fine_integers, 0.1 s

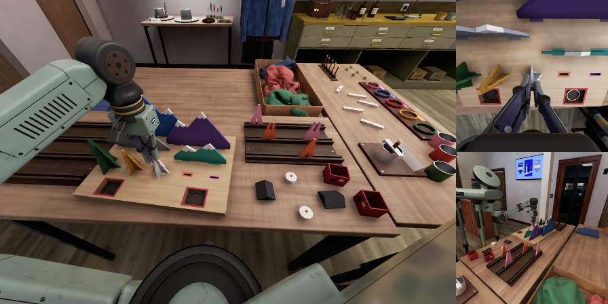R 607 42 958, 0 0 -100, -51 -86 0, 5. Base. Camera 229 -31 1309, 63 -27 -73, -39 -92 0
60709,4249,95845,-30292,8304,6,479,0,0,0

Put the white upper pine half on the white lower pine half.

60704,4245,95941,-30293,8313,-15,2080,-1,3,1
